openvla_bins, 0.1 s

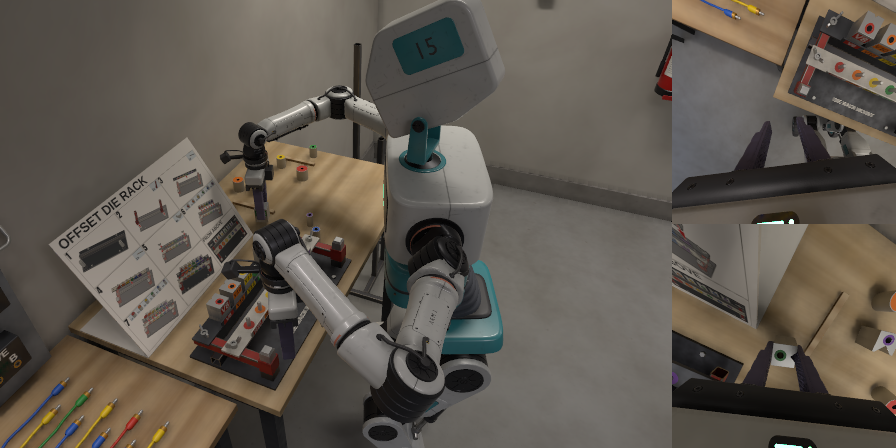R -223 -40 1564, 1 77 63, 5 -63 77, 38. L -94 228 1006, 1 77 64, -13 -63 77, 47. Base. Camera 1004, -1 -77 -63

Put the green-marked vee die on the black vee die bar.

128 122 110 128 120 121 55 128 128 128 128 128 128 93 128 128 128
